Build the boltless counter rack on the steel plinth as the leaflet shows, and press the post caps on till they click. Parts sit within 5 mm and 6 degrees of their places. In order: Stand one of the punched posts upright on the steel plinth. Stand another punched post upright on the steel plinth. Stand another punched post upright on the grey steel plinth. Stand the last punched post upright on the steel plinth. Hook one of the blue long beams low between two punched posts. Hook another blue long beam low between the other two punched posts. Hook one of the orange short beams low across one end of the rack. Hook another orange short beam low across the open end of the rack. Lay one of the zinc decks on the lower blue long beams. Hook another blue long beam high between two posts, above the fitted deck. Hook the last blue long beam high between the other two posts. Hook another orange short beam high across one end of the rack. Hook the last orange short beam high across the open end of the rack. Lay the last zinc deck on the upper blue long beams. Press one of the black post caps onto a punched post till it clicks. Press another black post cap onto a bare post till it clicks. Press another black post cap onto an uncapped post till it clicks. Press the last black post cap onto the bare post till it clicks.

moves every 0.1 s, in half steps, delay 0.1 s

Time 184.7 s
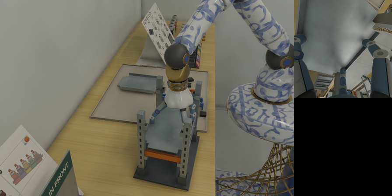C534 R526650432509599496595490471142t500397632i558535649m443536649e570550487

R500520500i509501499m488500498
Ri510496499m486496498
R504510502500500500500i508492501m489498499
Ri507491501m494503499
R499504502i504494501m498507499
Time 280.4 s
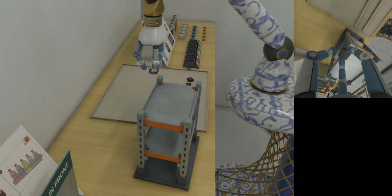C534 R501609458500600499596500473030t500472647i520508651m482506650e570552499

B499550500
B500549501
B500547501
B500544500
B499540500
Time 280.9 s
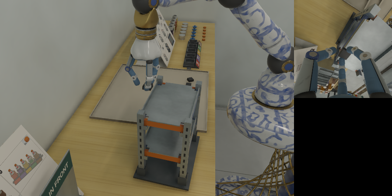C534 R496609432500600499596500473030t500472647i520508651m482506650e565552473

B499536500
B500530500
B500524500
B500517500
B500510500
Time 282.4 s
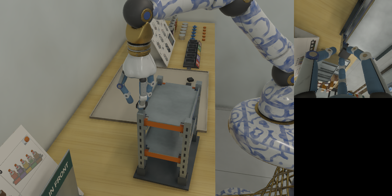C534 R493613415500600499596500473030t500472647i520508651m482506650e562552459

hold
hold
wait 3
R501500498502500501500
R500504496506498501500
R498508495507498499500
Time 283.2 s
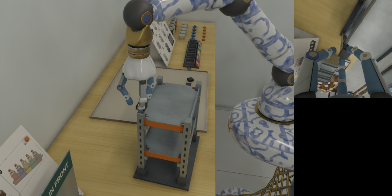C534 R493613414499600501597501474030t500472647i520508651m482506650e562552458

R498508495506498501500
R499508497504498500500
R501508498
R500510500
R500510500
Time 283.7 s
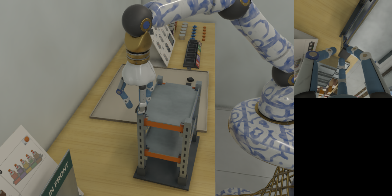C534 R493616414500600505597501475030t500472647i520508651m482506650e561553456

R500508500
R500508500
R500510500
R500510500
R500510500
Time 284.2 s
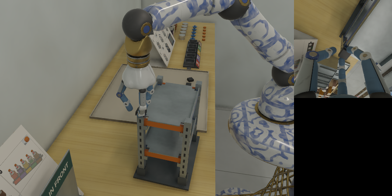C534 R493618413500600504597501475029t500472647i520508651m482506649e561554456

R500500500
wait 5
Ri488497496m512497496
Ri494499498m506499498
Ri500501500m500501500
Rt500499500i501501500m499501500
Rt500498500i501501500m498502500
Rt500497500i502502500
Rt500495500i503503499m497503499
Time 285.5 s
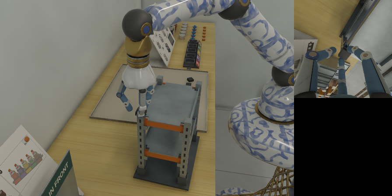C534 R493618413500600505597501475033t500471647i522508651m480506649e561554456

Rt500497500
Rt500501500i502502499m497503499
Rt500503500i502503498m496505499
Rt500505500i499503498m499504499
Rt500504500i498502498m500503499
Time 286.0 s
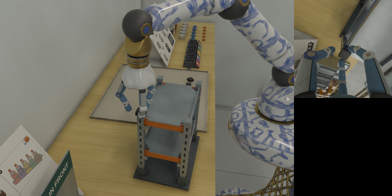C534 R493618413500600505597501475040t500470647i525511649m477511648e561554456

Rt500505500m501501499
Rt500503500i498500499m501500499
hold
Rt500499500i500500499m500501500
R500490500t500497500i502501500m498502500
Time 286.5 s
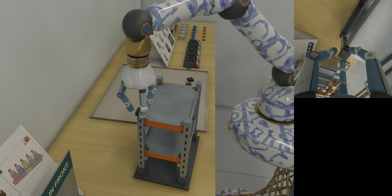C534 R493618413500600505597501475035t500475647i522513647m478512647e561554456

R502476501i502501500
R515470511501502503500
R535474528501504503500
R556488549500508500500
R572508563498514499500
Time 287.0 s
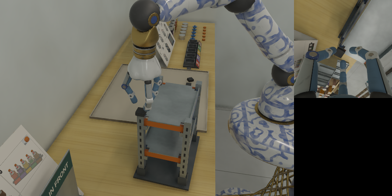C534 R500612419499600505596503472040t500472647i524514647m476514647e569546461

R578520573498516499500
R578520577499516497500
R569516587499516497500
R559514595499516497500
R545508601498518499500
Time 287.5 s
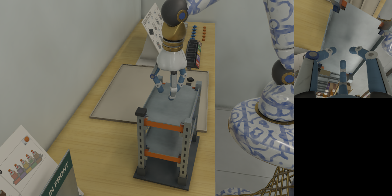C534 R519617441499600503591502458040t500472647i524514647m476514647e593533467

R532502609500518500500
R524500611501516498500
R521500610499516497500
R521500610500516500500
R522500611500514500500
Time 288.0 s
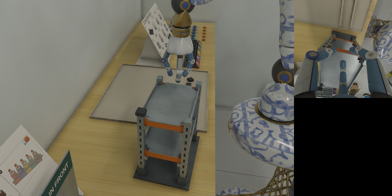C534 R527618471499600502583501444040t500472647i524514647m476514647e605530467

R521498610501512498500
R521500610503512499500
R521506610502512501500
R521514608500512500500
R519538594500512500500
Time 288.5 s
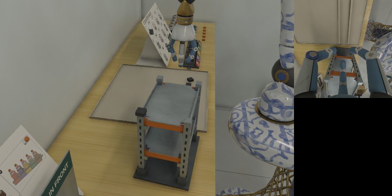C534 R533619501500600501576501434040t500472647i524514647m476514647e605531473

R516568577500512500500
R514590553503512499500
R512602535502512501500
R508608524502510501500
R508610520500510500500
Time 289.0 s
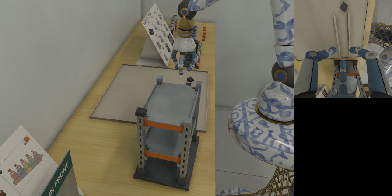C534 R537644515500600500568500427040t500472647i524514647m476514647e598535486

R508610520500510500500
R508608520501510503500
R506596514501508503500
R506576512502506501500
R504548506
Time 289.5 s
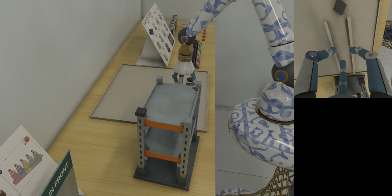C534 R539670521500600500562499421040t500472647i524514647m476514647e587545499

hold
R500502500
hold
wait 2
B500498500
B500491500
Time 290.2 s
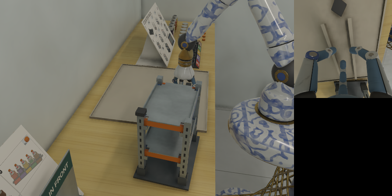C534 R539673521500600500562500421040t500472647i524514647m476514647e586546500

B500479500
R501500503 B501468500
B501460500
B501457500
B500459500
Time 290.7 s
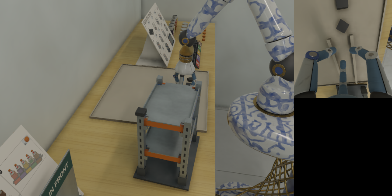C534 R542673536500600500562500421040t500472647i524514647m476514647e589546517

B500464500
B501474500
B501487500
hold
hold
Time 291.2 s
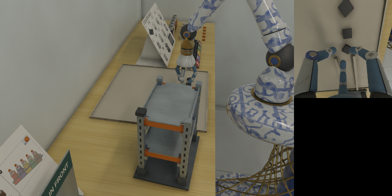C534 R545673550500600500562500421040t500472647i524514647m476514647e591546528

hold
hold
hold
hold
hold
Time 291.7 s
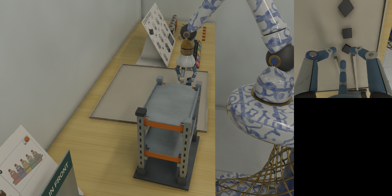C534 R545673549500600500562500421040t500472647i524514647m476514647e591546528

hold
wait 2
R503514499
R508528497
R505530498498500499500
R503526499
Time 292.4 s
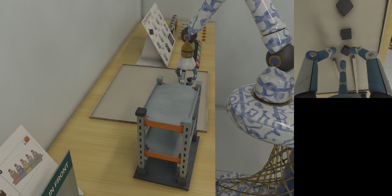C534 R546677549500600500562499421040t500472647i524514647m476514647e589548530

R500524500
R500522500
R500514500
hold
hold
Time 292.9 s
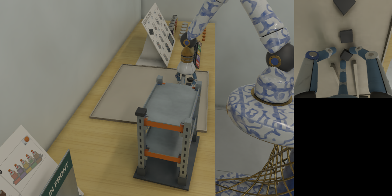C534 R546682549501600499562499421040t500472647i524514647m476514647e587551532

hold
hold
hold
R499500502
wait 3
Ri490494500m510494501
hold
Ri489494500m510494500
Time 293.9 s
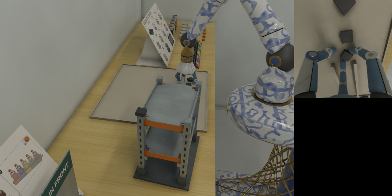C534 R546682549500600499562499421035t500472647i521512647m479512648e587551532

Ri488494498m513493497
Ri486495497m516493495
Ri484496496
Ri484498495m515497495
Rm514499496
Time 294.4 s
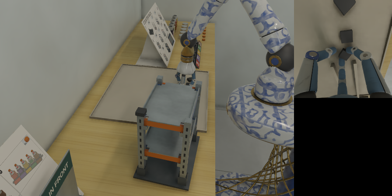C534 R546682549500600499562499421029t500472647i519507650m481506649e587551532

hold
hold
R500488500
R500472500502500501500
R503454499
R501438498
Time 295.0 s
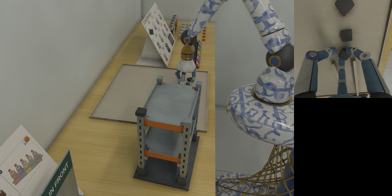C534 R546676549500600500562500421030t500472647i518507650m480507650e590547529

R499422493500502500500
R498410486498506499500
R499400479498510499500
R497394474498512499500
R498392472498512499500
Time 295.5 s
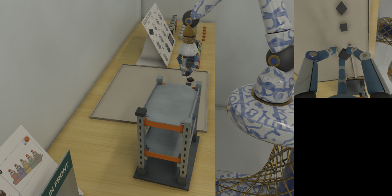C534 R545651545500600501556501417030t500472647i518507650m480507650e602536516

R496392471498514499500
R497392470498514499500
R496392467498514499500
R494400457498514499500
R493412441499514497500
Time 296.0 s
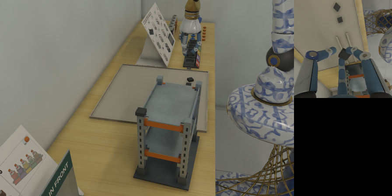C534 R544622536499600501545501411030t500472647i518507650m480507650e613530501

R491436418499516497500
R488462401498516499500
R487484392498514499500
R487496387498512499500
R486500387498512499500
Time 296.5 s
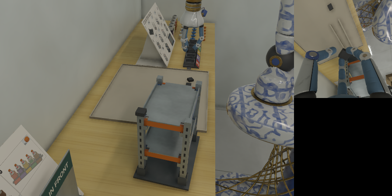C534 R541612509500600501532501405030t500472647i518507650m480507650e618529491

R487500387496514498500
R487502387496514500500
R487502387497514501500
R487500387498516499500
R487500389498516499500
